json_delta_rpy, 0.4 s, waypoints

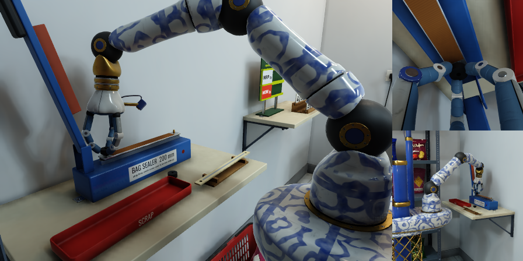R 583 222 962, -1 15 -99, -59 80 13, 21, tips 0 -17 145, 15 12 145, -17 8 147. Base. Camera -2 558 1194, 61 -74 -29, -77 -64 -1

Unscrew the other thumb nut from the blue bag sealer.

{"arm": {"position": {"x": -0.2, "y": -0.8, "z": 0.5}, "rotation": {"roll": -3.1, "pitch": -7.4, "yaw": 51.1}, "grip": 0.04, "thumb": {"thumb_x": 0.0, "thumb_y": 12.5, "thumb_z": -5.7}, "index": {"index_x": -14.3, "index_y": -16.0, "index_z": -10.3}, "middle": {"middle_x": 23.8, "middle_y": -8.1, "middle_z": -14.0}}, "base": {"forward": 0.0, "left": -0.1, "turn_left": 0.0}}
